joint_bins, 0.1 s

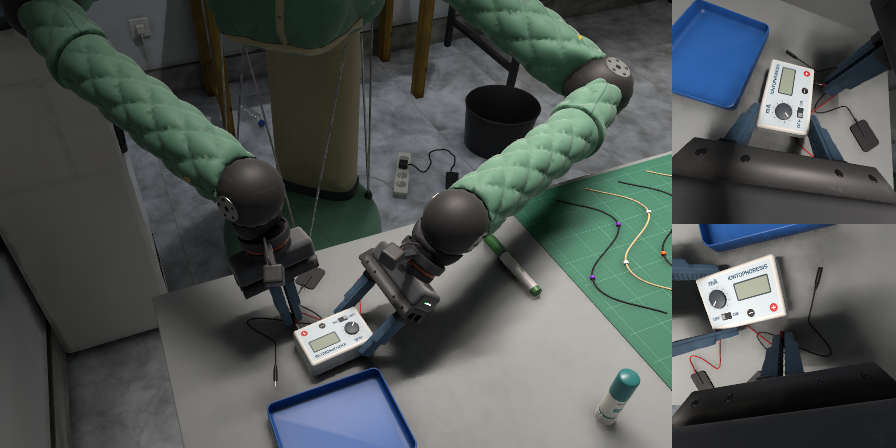R joints 89 -5 -102 65 93 -62 -156, 835 353 24, 10 26 -96, 73 -67 -10, 5. L joints 35 64 -37 100 86 -52 156, 828 451 24, 52 -48 -70, -68 -74 1, 65. Torso joints 595. Camera 1310 597 711, -68 -25 -69, -34 94 0

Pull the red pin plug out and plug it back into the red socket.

128 128 128 127 128 128 127 1 128 128 128 128 128 128 128 127 128
